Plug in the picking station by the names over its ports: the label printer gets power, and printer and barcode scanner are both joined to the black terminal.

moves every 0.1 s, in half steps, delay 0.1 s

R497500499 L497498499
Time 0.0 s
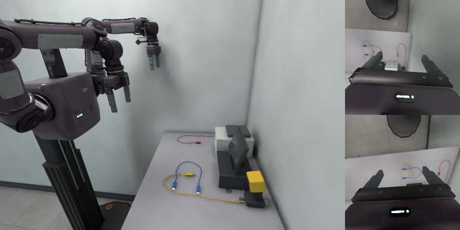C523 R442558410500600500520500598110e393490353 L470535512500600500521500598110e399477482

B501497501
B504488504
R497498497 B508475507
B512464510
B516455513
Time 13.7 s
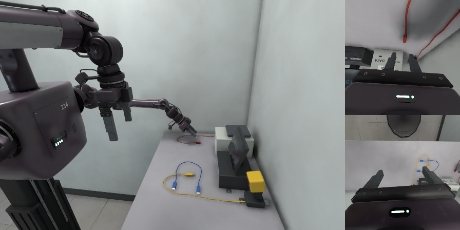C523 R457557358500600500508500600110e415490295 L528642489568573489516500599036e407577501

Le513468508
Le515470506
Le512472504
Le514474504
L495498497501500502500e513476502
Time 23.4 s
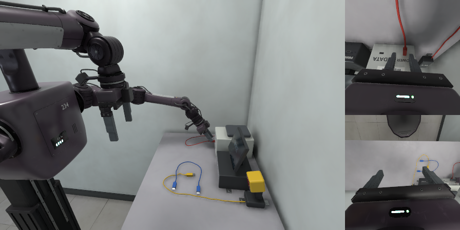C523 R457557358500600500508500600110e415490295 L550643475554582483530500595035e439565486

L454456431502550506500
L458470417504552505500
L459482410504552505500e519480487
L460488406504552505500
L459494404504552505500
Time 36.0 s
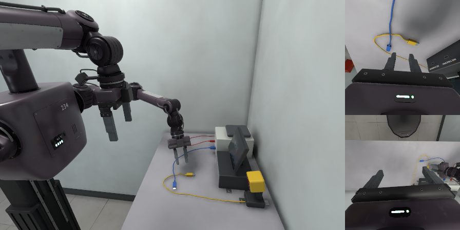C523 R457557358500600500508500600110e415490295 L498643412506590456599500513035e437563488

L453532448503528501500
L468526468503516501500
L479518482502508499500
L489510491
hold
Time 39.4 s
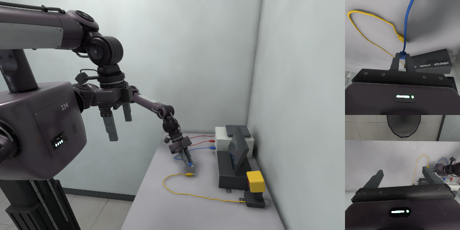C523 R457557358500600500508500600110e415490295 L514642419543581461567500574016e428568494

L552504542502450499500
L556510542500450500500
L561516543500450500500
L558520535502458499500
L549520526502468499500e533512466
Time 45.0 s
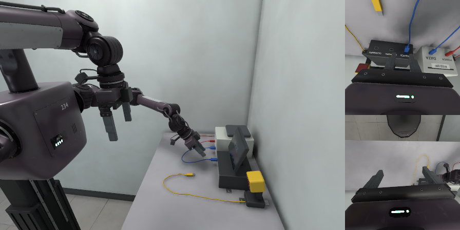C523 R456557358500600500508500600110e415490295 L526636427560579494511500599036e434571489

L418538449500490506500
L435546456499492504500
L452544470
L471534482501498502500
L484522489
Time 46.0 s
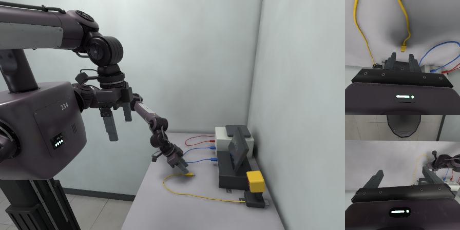C523 R457557358500600500508500600110e415490295 L507649415557582498503500600036e434578486

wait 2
L506514500
L515530501500502500500
L515538501
L510534499499502498500
L506526498499502498500
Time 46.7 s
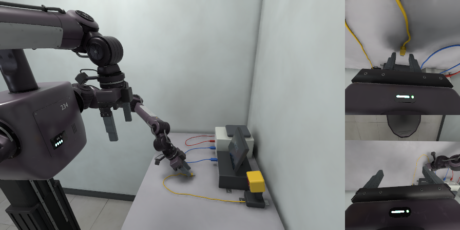C523 R457557358500600500508500600110e415490295 L511657416558582498505500600036e434580484

L502516499500502500464e505500496
Le507496496
L497500499
hold
hold
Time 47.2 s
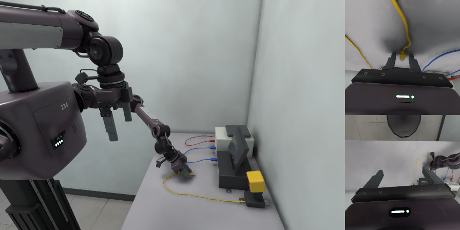C523 R457557358500600500508500600110e415490295 L511659416557582497505500600023e434579484

hold
hold
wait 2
L508474491500502500500
L519450481500504500500
L540450463500510500500
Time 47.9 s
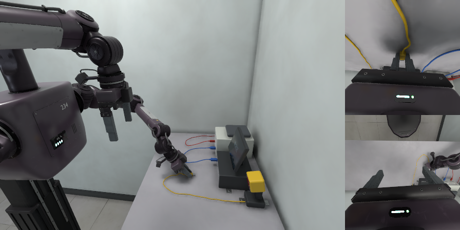C523 R457557358500600500508500600110e415490295 L513656415557582496507500600015e436579483

L559464451500514500500
L562482452500512500500
L551496464500510500500e534498457
L537500477e523498469
L521500489e516498478
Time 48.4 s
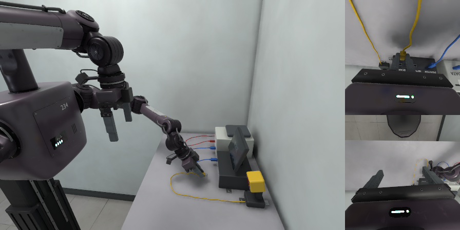C523 R457558358500600500508500600110e415490295 L527650404556582491517500599015e445578473

L509498495
L503498497
L499498498
hold
hold
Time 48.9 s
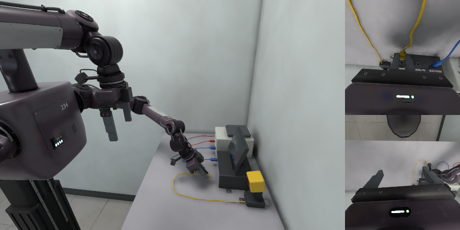C523 R457557358500600500508500600110e415490295 L530650403557582490517500599015e446578471

hold
hold
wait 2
L508498497500502500500
L518498498
L522498497
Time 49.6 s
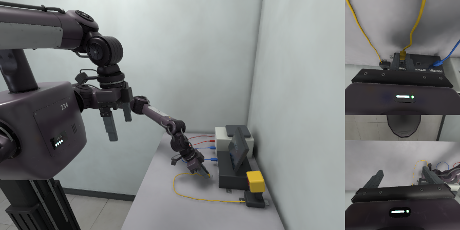C523 R456557358500600500508500600110e415490295 L532650403556582490518500598015e447578470

L520498497
L516496497
L511496496
L509498497
L509498497
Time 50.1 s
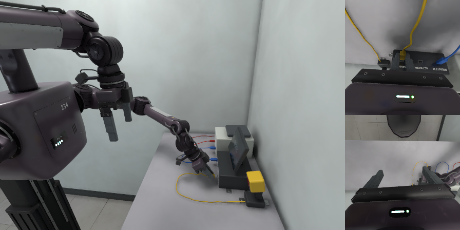C523 R457557358500600500508500600110e415490295 L537650402556582490518500598015e448578467

L511498496
L511498496
L516498497499500498500
L521498495
L523498494
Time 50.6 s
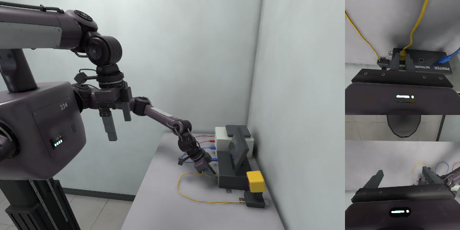C523 R456557358500600500508500600110e415490295 L539650402556582490518500598015e450578464

L525498494
L526498496
hold
hold
hold
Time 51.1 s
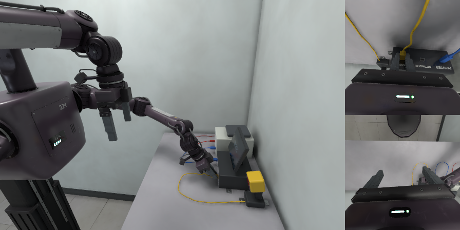C523 R456557358500600500508500600110e416490295 L540650402555583490518500598015e450578463

L511498496
L506498498
L501498497
L496496499
L493496498
hold
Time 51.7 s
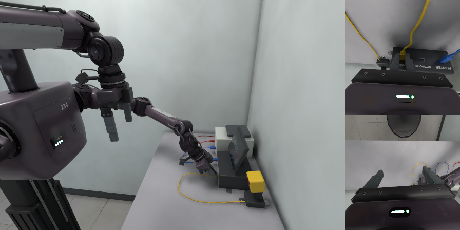C523 R457558358499600500508500600110e415490295 L540650402556582490518500598015e450578465

L493496498
hold
hold
L496496499500502500521
hold
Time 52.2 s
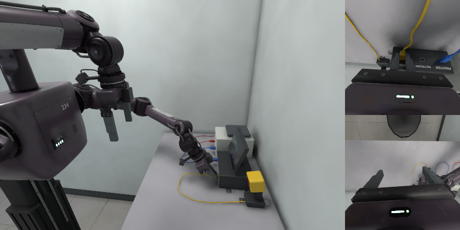C523 R457557358500600500508500600110e415490295 L540650402557582490518500598015e449578465

L496496499
hold
hold
hold
L499500498
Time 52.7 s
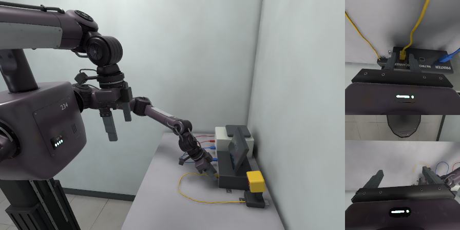C523 R456557358500600500508500600110e415490295 L540650402557582489518500598036e449578465

hold
hold
hold
L488474502500500500540
L476448504500500500540e499480517
L466428505500498500540e498472526
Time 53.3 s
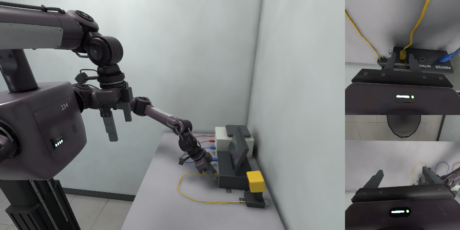C523 R457557358500600500508500600110e415490295 L538646402556582489518500598036e449576467

L458420506500498500540
L448420507500500500540
L440428510502500499540
L440448510502500499539
L448468509
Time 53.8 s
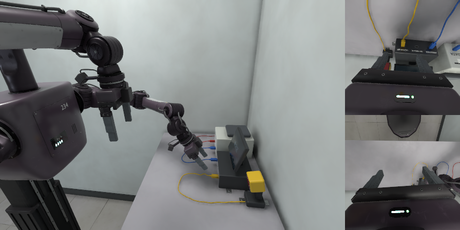C523 R456557358500600500508500600110e415490295 L525627404557581490518500598093e445571476

L462482506
L475488502
L485492501
L494494500
hold
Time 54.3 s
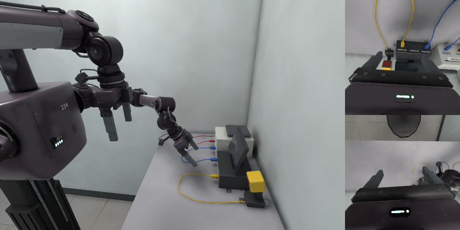C523 R457557358500600500508500600110e415490295 L518623406557581490518500598110e444570479

hold
hold
hold
hold
hold
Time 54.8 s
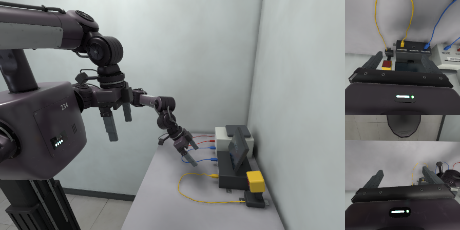C523 R457557358500600500508500600110e415490295 L518623406557582490518500598110e444570479

hold
hold
hold
hold
hold
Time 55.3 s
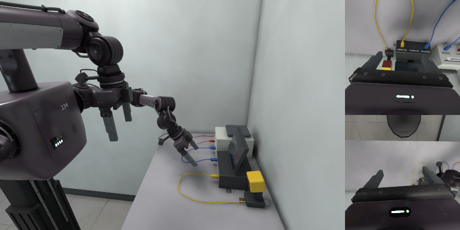C523 R457557358500600500508500600110e415490295 L518623406557582490518500598110e444570479

done
